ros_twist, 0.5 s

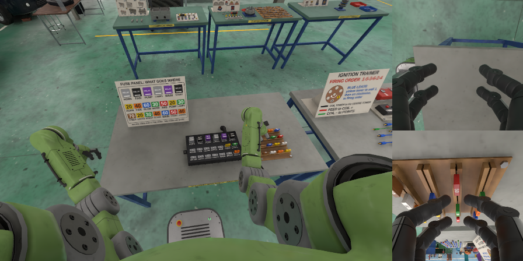R 514 -470 73, 0 -57 -82, 100 0 0, 17, tips 19 -17 146, 18 17 146, -18 16 146, -18 -17 146. L 415 463 130, 0 0 -100, 100 1 0, 60, tips 19 38 147, 18 -38 147, -18 -37 147, -18 38 146. Base. Head -7 56. Camera 104 -8 810, 55 -7 -83, -12 -99 0

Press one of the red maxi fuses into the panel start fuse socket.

right_twist: {linear: {x: 0.001, y: 0.001, z: -0.036}, angular: {x: 0.00, y: 0.00, z: 0.00}}
right_gripper: {position: 0.008}
right_thumb: {thumb_x: 0.000, thumb_y: 0.010, thumb_z: 0.000}
right_index: {index_x: 0.000, index_y: -0.008, index_z: 0.000}
right_middle: {middle_x: 0.000, middle_y: -0.009, middle_z: 0.000}
right_ring: {ring_x: 0.000, ring_y: 0.010, ring_z: 0.000}
left_twist: {linear: {x: 0.000, y: 0.000, z: 0.000}, angular: {x: 0.00, y: 0.00, z: 0.00}}
left_gripper: {position: 0.060}
left_thumb: {thumb_x: 0.000, thumb_y: 0.000, thumb_z: 0.000}
left_index: {index_x: 0.000, index_y: 0.000, index_z: 0.000}
left_middle: {middle_x: 0.000, middle_y: 0.000, middle_z: 0.000}
left_ring: {ring_x: 0.000, ring_y: 0.000, ring_z: 0.000}
cmd_vel: {linear: {x: 0.000, y: 0.000}, angular: {z: 0.000}}
head: {pan: 0.00, tilt: 0.00}
